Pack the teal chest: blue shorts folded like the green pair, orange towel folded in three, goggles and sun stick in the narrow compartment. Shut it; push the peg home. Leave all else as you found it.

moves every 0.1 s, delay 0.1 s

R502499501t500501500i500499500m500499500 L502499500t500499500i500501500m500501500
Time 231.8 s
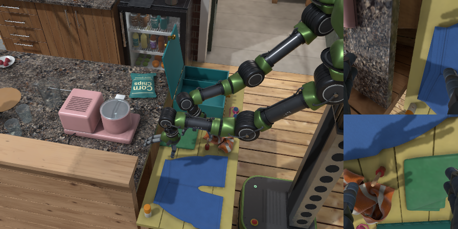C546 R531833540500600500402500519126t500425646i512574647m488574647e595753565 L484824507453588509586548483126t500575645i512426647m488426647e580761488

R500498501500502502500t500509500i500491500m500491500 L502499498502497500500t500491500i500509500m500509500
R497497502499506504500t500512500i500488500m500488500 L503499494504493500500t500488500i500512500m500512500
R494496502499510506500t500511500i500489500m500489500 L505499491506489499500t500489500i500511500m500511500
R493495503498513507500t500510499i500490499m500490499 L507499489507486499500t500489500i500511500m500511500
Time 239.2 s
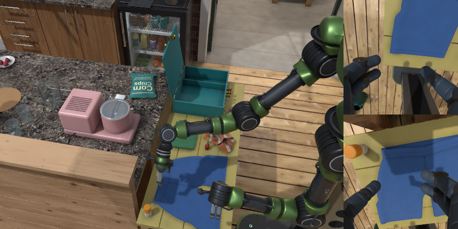C546 R489824468500600500528500596060t500461645i512538646m488538646e579758501 L546823429500600500519500598060t500539645i512462647m488462647e627785404

R501507500e498507500 L501508500e498508500
R501516500e498516500 L501516500e498517500
R502525500e499523500 L501525500e499525500
R501531500e498524500 L501531500e500526500
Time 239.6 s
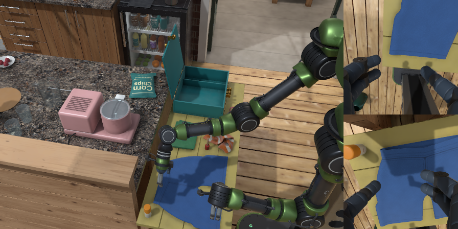C546 R490828468500600500528500596060t500461645i512538646m488538646e579760501 L546827429500600500519500598060t500539645i512462647m488462647e627788404

R501529501e498524500 L501530501e500526500
R501527501e498524500 L502528501e499526500
R501525501e499525500 L501525501e499526500
R502525500e499525500 L501525500e499526500
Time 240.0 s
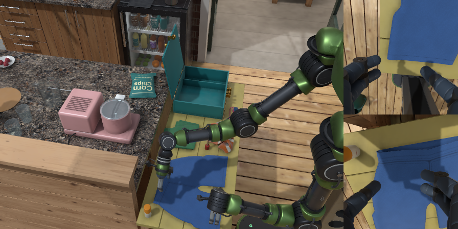C546 R489838468500600500528500596060t500461645i512538646m488538646e579769501 L546838429500600500519500598060t500539645i512462647m488462647e628797404

R501525500e499524500 L501524500e498526500
R501522500e499525500 L501522500e498526500
R501516501e499524500 L501516501e497524500
hold
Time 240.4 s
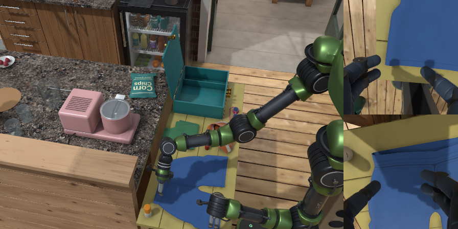C546 R489847468500600500528500596060t500461645i512538646m488538646e579778500 L546846429500600500519500598060t500539645i512462647m488462647e628806404

hold
L501500500
R502500500
hold
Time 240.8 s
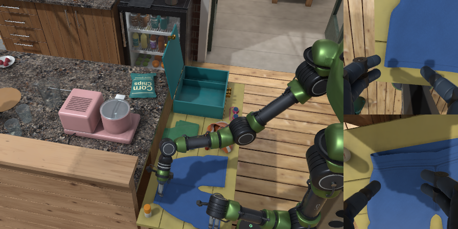C546 R489848468500600500528500596060t500461645i512538646m488538646e579783501 L546847429500600500519500598060t500539645i512462647m488462647e627810404

hold
R498508498 L502508501
R496516496 L503516502
R494521495 L504523502
R494523495 L504525502
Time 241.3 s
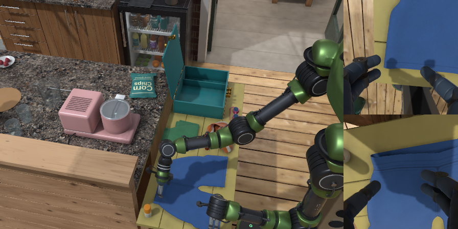C546 R489851467500600500528500596060t500461645i512538646m488538646e578781500 L546850429500600500519500598060t500539645i512462647m488462647e628810404

R493523494 L504525502
R494522495 L503523502
R497514497 L502516501500500500500
hold
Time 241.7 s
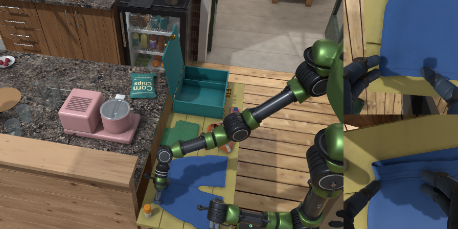C546 R486859465500600500527500596060t500461645i512538646m488538646e570771498 L547859430500600500519500598060t500539645i512462647m488462647e630809404

hold
hold
hold
hold
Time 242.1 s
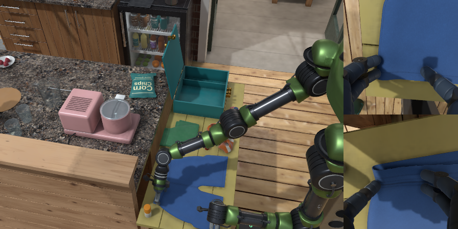C546 R485861465500600500528500596060t500461645i512538646m488538646e567767497 L547861429500600500519500598060t500539645i512462647m488462647e630809404

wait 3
R502499501
R502501501 L501501501
R502501501 L501502501
R504502501 L500503501
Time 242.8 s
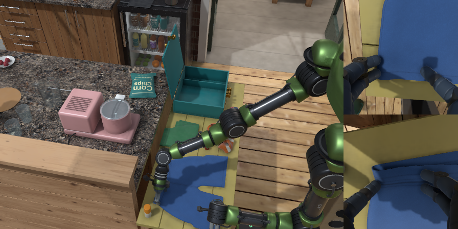C546 R485861465500600500528500596060t500461645i512538646m488538646e566765497 L547861430500600500519500598060t500539645i512462647m488462647e630809404

L501503500
hold
L501500500
hold
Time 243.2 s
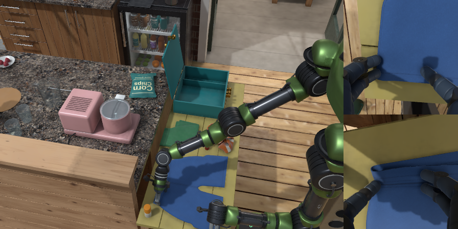C546 R486862465500600500528500596060t500461645i512538646m488538646e564763497 L547862430500600500519500598060t500539645i512462647m488462647e630809404

hold
L501500501
R503500501 L501501501
L501502501
R503500501 L501503500
L501503500
